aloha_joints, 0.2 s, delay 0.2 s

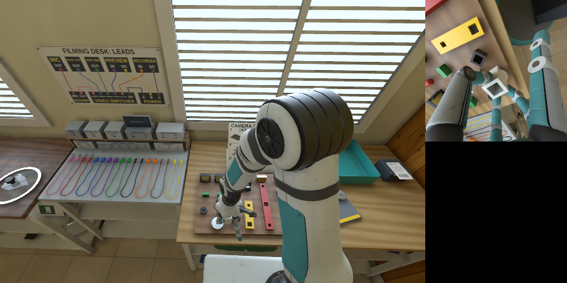R joints -24 24 139 2 16 -78, 364 140 918, 0 1 -100, -19 98 1, 31, tips 0 -24 145, 97 -31 142, 13 20 146, -13 20 146, -94 -30 143. Torso joints 773. Base. Camera 22 191 1722, 70 3 -71, 4 -100 0
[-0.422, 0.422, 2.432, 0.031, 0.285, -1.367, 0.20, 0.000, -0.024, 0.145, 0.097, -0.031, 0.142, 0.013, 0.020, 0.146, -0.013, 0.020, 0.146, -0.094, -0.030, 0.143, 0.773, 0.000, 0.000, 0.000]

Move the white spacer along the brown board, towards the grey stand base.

[-0.070, 0.455, 2.494, 0.010, 0.192, -1.699, 0.10, 0.000, 0.004, 0.127, 0.100, -0.032, 0.140, 0.001, -0.004, 0.130, -0.001, -0.004, 0.131, -0.090, -0.029, 0.145, 0.774, 0.000, 0.000, 0.000]
